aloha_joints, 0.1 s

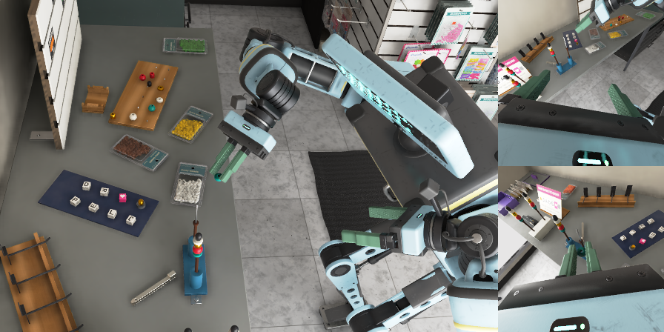R joints 138 33 -73 112 -113 70 50, 588 -31 1014, 68 46 -58, 56 -83 0, 17. L joints 114 62 -14 142 102 -84 17, 378 191 1072, 60 -62 -50, -79 -53 -30, 110. Torso joints 234. Base. Camera 830 684 1832, -27 -64 -72, -95 28 11
[1.987, 1.075, -0.253, 2.472, 1.787, -1.467, 0.295, 1.00, 2.413, 0.581, -1.278, 1.951, -1.972, 1.219, 0.868, 0.16, 0.234, 0.000, 0.000, 0.000]

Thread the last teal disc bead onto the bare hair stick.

[1.987, 1.076, -0.252, 2.472, 1.787, -1.466, 0.294, 1.00, 2.403, 0.576, -1.281, 1.949, -1.981, 1.210, 0.864, 0.11, 0.234, 0.000, 0.000, 0.000]
